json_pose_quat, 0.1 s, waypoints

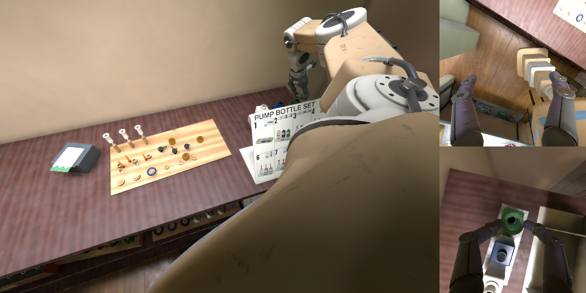R 234 -807 972, -16 -43 -89, -94 34 1, 34, tips 0 -25 145, 0 26 146. L 355 311 1280, 0 0 -100, 0 -100 0, 126, tips 0 75 146, 0 -74 147. Base. Head -48 53. Camera 65 -58 1467, 40 -44 -80, -74 -67 0
{"right": {"position": [0.234, -0.807, 0.972], "rotation": [0.195, 0.559, -0.795, 0.131], "gripper": 0.034, "thumb": [0.000, -0.025, 0.145], "index": [0.000, 0.026, 0.146]}, "left": {"position": [0.355, 0.311, 1.280], "rotation": [0.000, -1.000, -0.001, 0.001], "gripper": 0.126, "thumb": [0.000, 0.075, 0.146], "index": [0.000, -0.074, 0.147]}, "base": [0.000, 0.000, 0.000], "head": [-0.839, 0.930]}

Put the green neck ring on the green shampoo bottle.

{"right": {"position": [0.232, -0.819, 0.952], "rotation": [0.199, 0.558, -0.794, 0.137], "gripper": 0.020, "thumb": [0.000, -0.014, 0.142], "index": [0.000, 0.010, 0.142]}, "head": [-0.839, 0.926]}
